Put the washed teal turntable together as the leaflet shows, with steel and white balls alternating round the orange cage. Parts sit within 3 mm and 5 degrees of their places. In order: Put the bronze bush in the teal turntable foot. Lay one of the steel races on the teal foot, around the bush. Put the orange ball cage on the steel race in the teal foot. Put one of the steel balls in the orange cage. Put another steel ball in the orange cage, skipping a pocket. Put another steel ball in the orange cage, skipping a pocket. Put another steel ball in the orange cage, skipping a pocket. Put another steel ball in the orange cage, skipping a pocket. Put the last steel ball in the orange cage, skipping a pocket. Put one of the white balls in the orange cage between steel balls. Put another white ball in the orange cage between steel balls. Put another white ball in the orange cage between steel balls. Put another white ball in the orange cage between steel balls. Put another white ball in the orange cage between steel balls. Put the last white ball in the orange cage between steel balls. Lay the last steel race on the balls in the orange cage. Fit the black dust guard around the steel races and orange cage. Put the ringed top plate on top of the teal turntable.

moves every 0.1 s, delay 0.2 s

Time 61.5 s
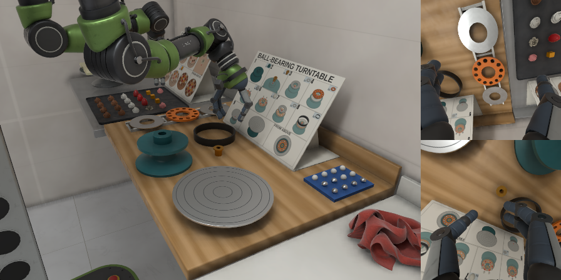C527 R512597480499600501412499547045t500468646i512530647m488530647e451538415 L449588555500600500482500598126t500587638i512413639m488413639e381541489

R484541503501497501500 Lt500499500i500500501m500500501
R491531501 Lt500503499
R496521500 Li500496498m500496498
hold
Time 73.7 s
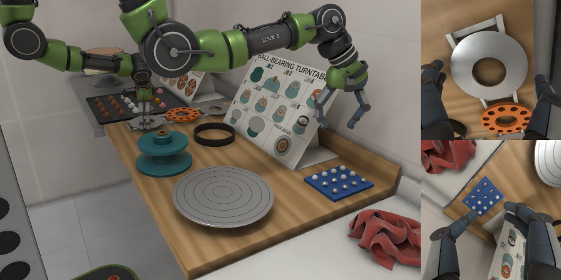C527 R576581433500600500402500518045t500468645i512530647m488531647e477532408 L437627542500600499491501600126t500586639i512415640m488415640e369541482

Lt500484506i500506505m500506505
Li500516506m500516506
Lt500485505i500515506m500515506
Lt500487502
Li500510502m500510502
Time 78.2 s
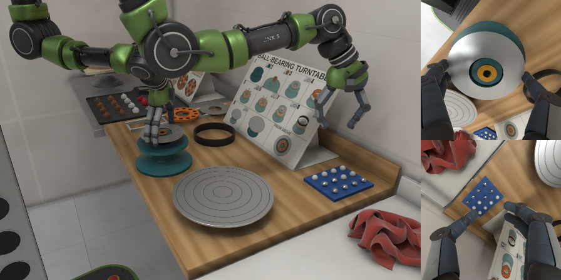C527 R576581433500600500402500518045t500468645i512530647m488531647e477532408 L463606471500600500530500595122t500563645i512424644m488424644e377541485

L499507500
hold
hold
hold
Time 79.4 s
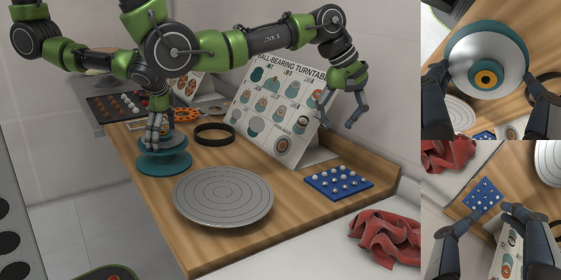C527 R576581433500600500402500518029t500477645i512523647m488523647e477532408 L463609472500600500530500595125t500566644i512424644m488424644e377541485

Rt500501500i500499500m500498500 L498485501t500517497i500490494m500490494
Rt500507499i500494499m500494499 L499481508500498500500t500522492i500485490m500485490
Rt500510497i500492498m500491498 L500481518500496500500i500490493m500490493
Rt500501501i500499501m500499501 L502484534500494500500i500497498m500497498
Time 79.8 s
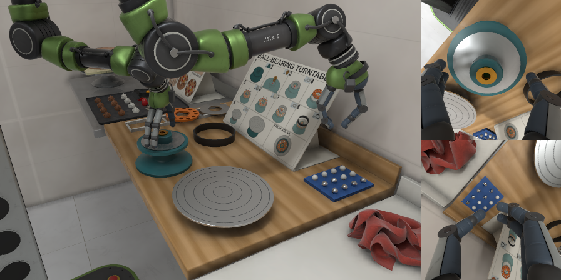C527 R576581433500600500402500518018t500482644i512518646m488517646e477532408 L463606472500600500530500595126t500577643i512416641m488416641e377541485

Rt500501500i500499500m500499500 L502487548500493500500i500502502m500503502
Rt500495503i500503502m500504502 L503491558500493500500i500503502m500503502
Rm500503501 L503495562500493500500
Rt500497501 L504499563501493500500
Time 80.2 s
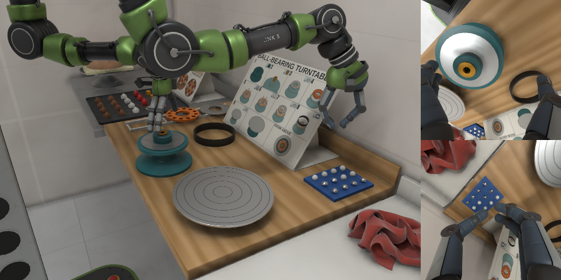C527 R576581433500600500402500518010t500486644i512514646m488513646e477532408 L464600484500600499523501597126t500589637i512410637m488411637e375541485

Rm500501500 L504502563501492500500
L504505563501492500500
L504507563501493500500
L504510563501493500500
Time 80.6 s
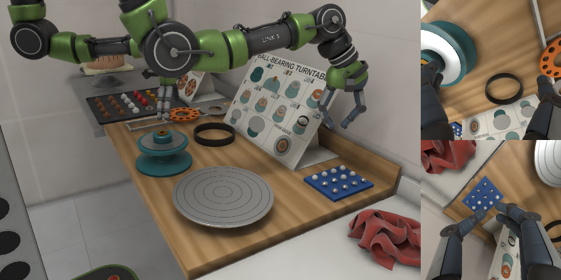C527 R576581433500600500402500518016t500483645i512516647m488516647e477532408 L465600506500600499514501599126t500589637i512412638m488411637e376541485

L504512563501493499500
L504514562501493499500
L504516561501493500500
L504519560501493500500
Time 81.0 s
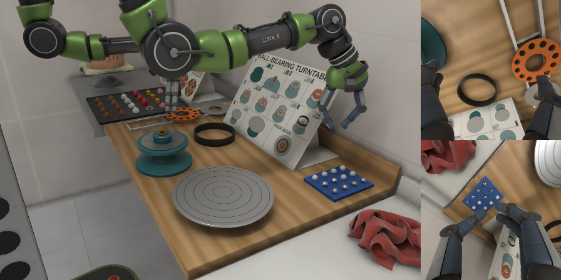C527 R576581433500600500402500518016t500483645i512516647m488516647e477532408 L467604528500600498505502600126t500589637i512412638m488411637e382541487

L504522558502493500500
L503525552502493500500
L503525542501493499500
L502523527501495499500
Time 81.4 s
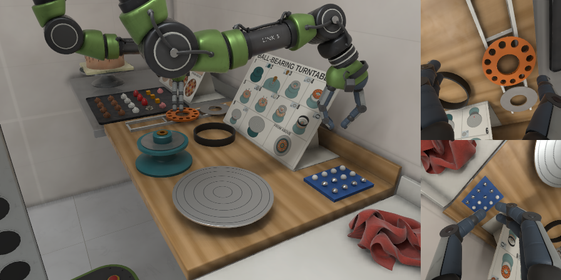C527 R576581433500600500402500518016t500483645i512516647m488516647e477532408 L469611549499600499497501600126t500589637i512412638m488412637e392539493

L500519514
L499512504501499500500
hold
hold
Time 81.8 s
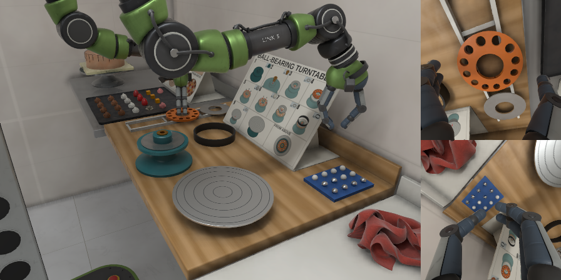C527 R576581433500600500402500518016t500483645i512516647m488516647e477532408 L469619559500600499491501600126t500589637i512412638m488412637e399537500

hold
hold
hold
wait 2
L500505500
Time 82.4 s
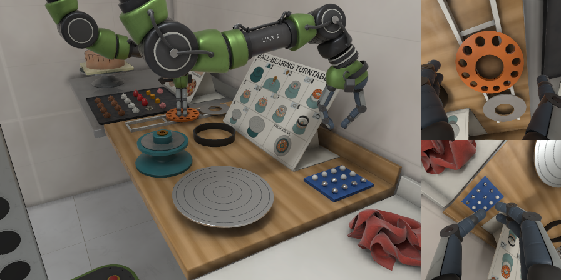C527 R576581433500600500402500518016t500483645i512516647m488516647e477532408 L469620559500600500491500600126t500589637i512412638m488412637e400536500

L501512500
L501516500
L500516499
hold
L499504499
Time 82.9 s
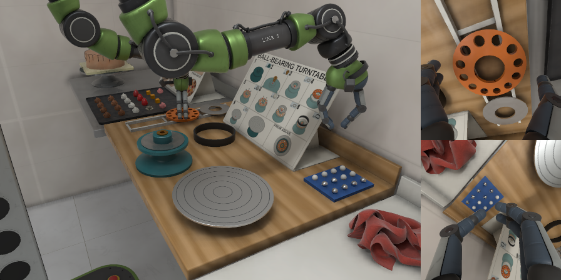C527 R576581433500600500402500518016t500483645i512516647m488516647e477532408 L470623559500600500491500600126t500589637i512412638m488412637e402536501

hold
hold
hold
Lt500481508i500507506m500507506
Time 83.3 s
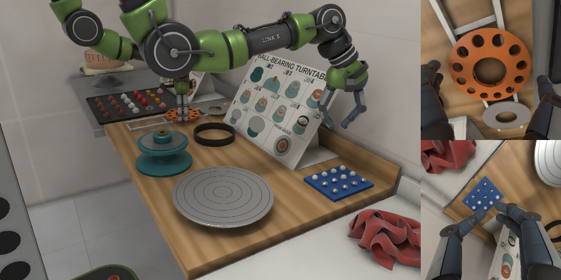C527 R576581433500600500402500518016t500483645i512516647m488516647e477532408 L470626559500600500491500600126t500589637i512412638m488412637e403535502

Lt500480509i500520509m500519509
Lt500481507m500520509
Lt500486503i500513505m500513505
Lt500486502i500513503m500512503
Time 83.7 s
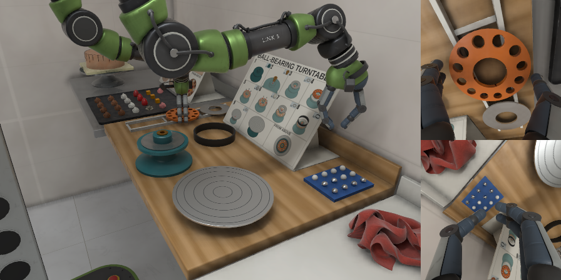C527 R576581433500600500402500518016t500483645i512516647m488516647e477532408 L470626559500600500491500600126t500576643i512419642m488418642e403535502

Lt500483503i500517505m500515504
Lt500478503i500518505m500516504
Lt500473504
L499499500t500470505
Lt500470504
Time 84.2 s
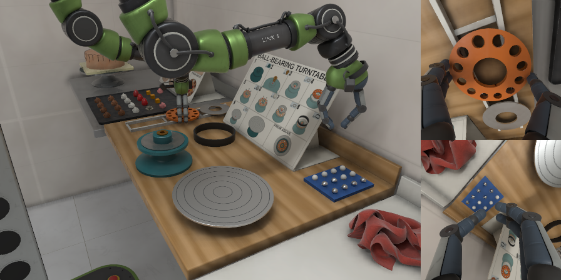C527 R576581433500600500402500518016t500483645i512516647m488516647e477532408 L470626559500600500491500600126t500572643i512426645m488426645e403535502

hold
hold
L499491500
L499482497500501500500
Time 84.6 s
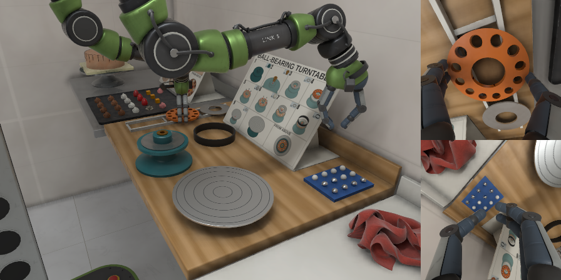C527 R576581433500600500402500518016t500483645i512516647m488516647e477532408 L470626559500600500491500600126t500569643i512423644m488423643e403535502

L498474487500504500500
L497470474500506500500
L495469458500509500500
L495468447500509500500
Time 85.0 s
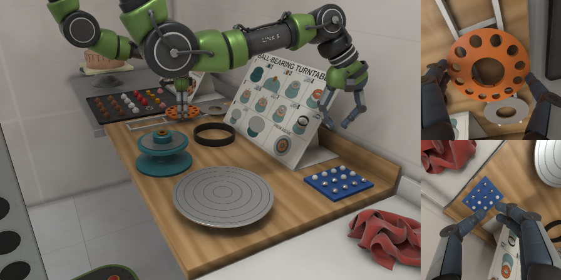C527 R576581433500600500402500518016t500483645i512516647m488516647e477532408 L470621558500600500492500600126t500568643i512423644m488423643e400536500

L494470440500510500500
L494473437499510500500
L494476436499510500500
L494479435499510500500
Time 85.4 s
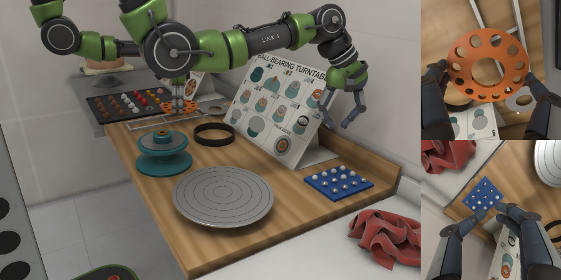C527 R576581433500600500402500518016t500483645i512516647m488516647e477532408 L469610541500600501503499600126t500568643i512423643m488423643e389540491

L494481434499510500500
L494483433499510500500
L494485432499510500500
L494488432499510500500
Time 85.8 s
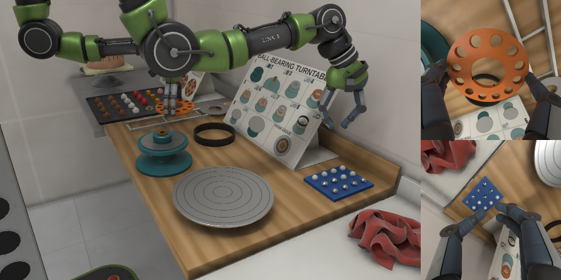C527 R576581433500600500402500518016t500483645i512516647m488516647e477532408 L467603518500600500515499599126t500568643i512422643m488423643e379541486

L493492431499511501500
L494495432499511500500
L494500434499511500500
L494505441499510500500
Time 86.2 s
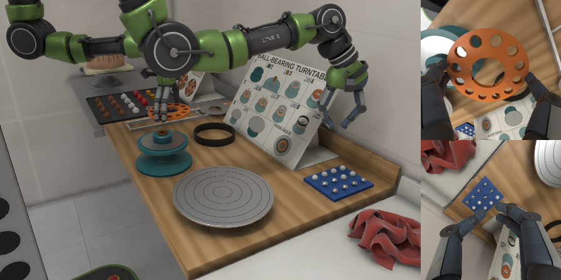C527 R576581433500600500402500518016t500483645i512516647m488516647e477532408 L465598494500600501528499596126t500568643i512422643m488423643e374541485

L496511456499508501500
L497513474499506501500
L499510488
L499505496499502500500
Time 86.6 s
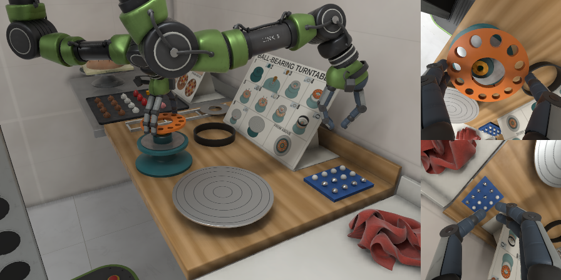C527 R576581433500600500402500518016t500483645i512516647m488516647e477532408 L463599474500600501539499592126t500568643i512422643m488423643e374541485

hold
hold
hold
hold
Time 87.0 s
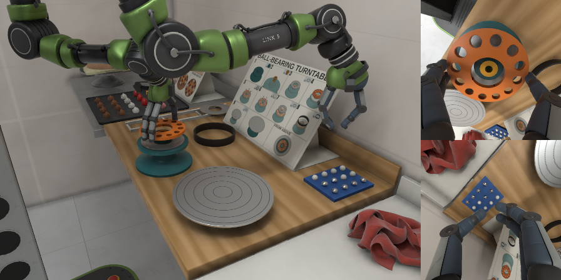C527 R576581433500600500402500518016t500483645i512516647m488516647e477532408 L463602470500600500542500591126t500568643i512422643m488423643e375541485

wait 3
L498504501
L497508501500500501500
L497513501
L498514500
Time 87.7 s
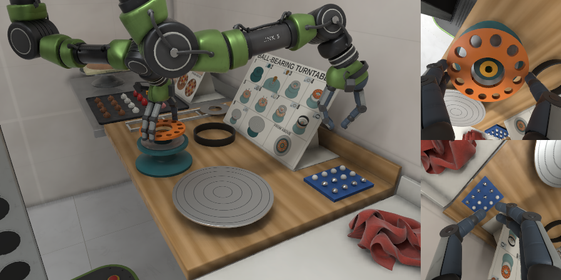C527 R576581433500600500402500518016t500483645i512516647m488516647e477532408 L463602470500600500542500591126t500568643i512422643m488423643e375541485

L499515500
L499513500
L499509500
hold
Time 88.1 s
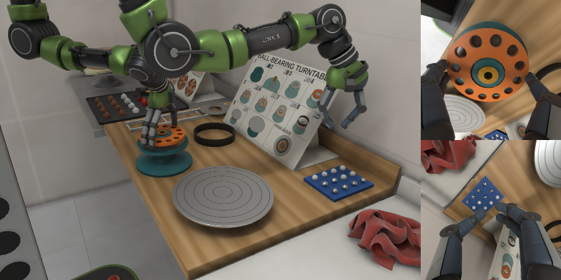C527 R576581433500600500402500518016t500483645i512516647m488516647e477532408 L463607471499600500542501591126t500568643i512422643m488423643e376541485

hold
hold
hold
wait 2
Lt500497501i500510503m500509503
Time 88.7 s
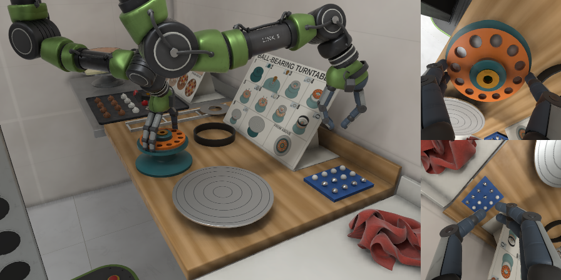C527 R576581433500600500402500518016t500483645i512516647m488516647e477532408 L463610471499600500542501591126t500568643i512422643m488423643e376541485

L498498500t500501500i500500501m500500501
Lt500501500i500498499m500498500
L499496500t500501501i500496498m500497500
L499491500t500502500i500496497m500497499
L499484502500499500500t500508500i500491494m500495498
L498478509500497500500t500518493i500481488m500490493
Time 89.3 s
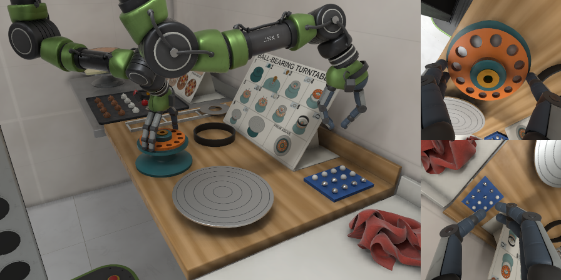C527 R576581433500600500402500518016t500483645i512516647m488516647e477532408 L463609471499600500542501591126t500572643i512420642m488420643e376541485

L498475519500494500500i500483490m500492495
L498472533500492500500i500491494m500496496
L497469546501490500500t500503498i500501500m500499499
L496469555501489500500i500505503
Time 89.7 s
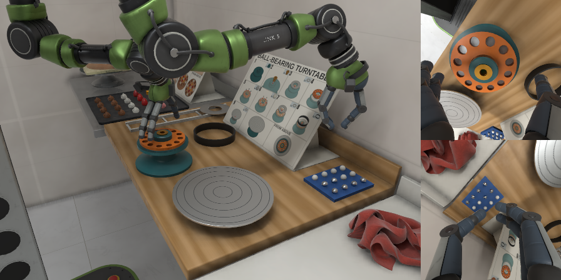C527 R576581433500600500402500518016t500483645i512516647m488516647e477532408 L463601475499600500538501592126t500588638i512402632m488412638e375541485

L496469558501489500500i500506503
L496471559500490500500i500506504m500501500
L497471560501490499500i500506504
L497472561501490499500
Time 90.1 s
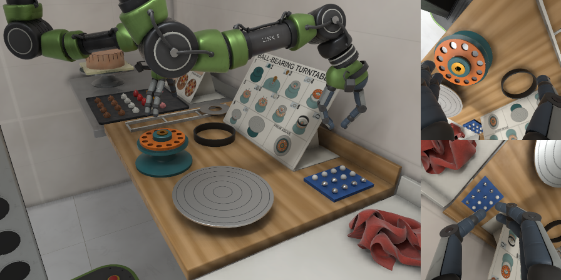C527 R576581433500600500402500518016t500483645i512516647m488516647e477532408 L462591493499600499526501597126t500589637i512407634m488411637e372541486

L497472561501490500500
L496472561501490500500
L497472561501490500500
L497472561501489500500
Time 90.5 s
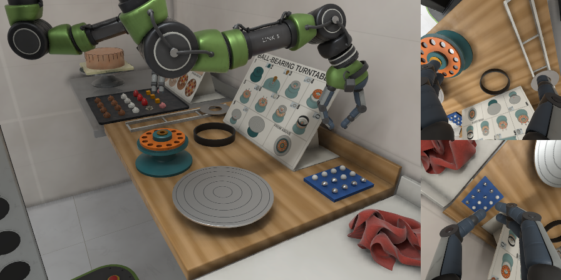C527 R576581433500600500402500518016t500483645i512516647m488516647e477532408 L461581515499600499514501599126t500589637i512412638m488412638e374541485

L497473561501489500500
L496473561501489500500
L496474561501490500500
L497474559501489500500
